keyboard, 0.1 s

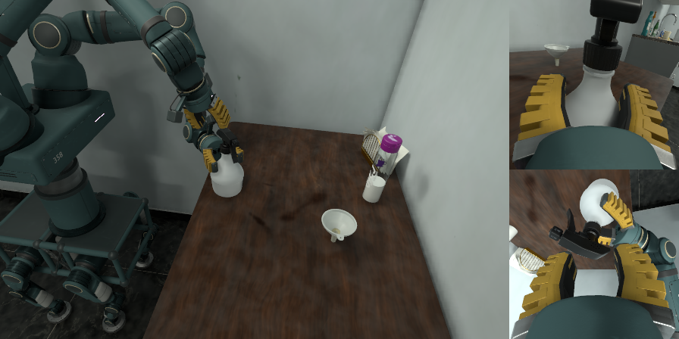R -92 402 667, 30 93 22, -92 23 30, 45. L -57 541 688, 55 -5 -83, -83 0 -56, 58. Camera 642, 2 64 77, 100 -4 0

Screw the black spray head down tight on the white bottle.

R> d6 w4 k4 q8 j2 x2 L> x10
